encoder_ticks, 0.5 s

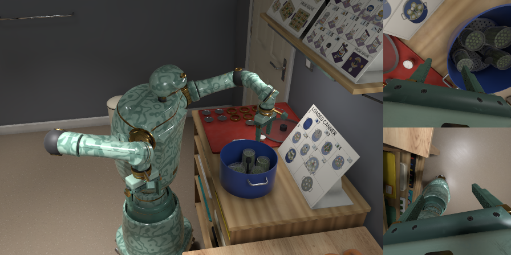R joints 66 136 -38 141 -87 102 -168, 229 -420 195, 0 0 -100, -48 -88 0, 110. L joints 120 32 -93 88 145 -119 73, 545 154 182, -1 -1 -100, -41 -91 1, 70. Torso joints 231. Base. Camera 730 -1214 1100, -31 78 -54, 93 36 -1
2796,3596,1621,3650,1058,3204,142,110,3417,2408,986,3053,3702,700,2877,70,231,0,0,2048

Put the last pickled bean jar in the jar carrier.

2797,3596,1622,3651,1059,3205,142,110,3417,2409,986,3054,3702,699,2877,70,231,60,-54,2168
